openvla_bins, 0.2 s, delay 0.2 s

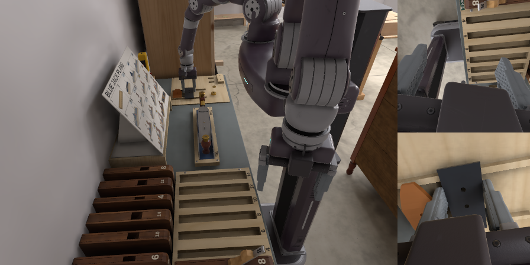R -55 -241 1432, 5 79 61, 100 -6 0, 49. L 173 103 491, 4 78 63, -97 -12 22, 94. Base. Camera 716, -5 -78 -62

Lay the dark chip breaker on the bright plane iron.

128 124 124 128 128 128 107 128 128 128 128 128 128 255 128 128 128
